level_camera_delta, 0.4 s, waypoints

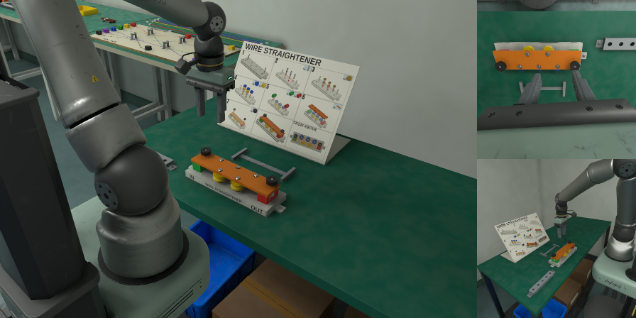R -64 414 853, 0 100 0, -84 0 55, 50. Base. Camera 627, 1 54 84, 100 -1 0

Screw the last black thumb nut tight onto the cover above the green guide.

done
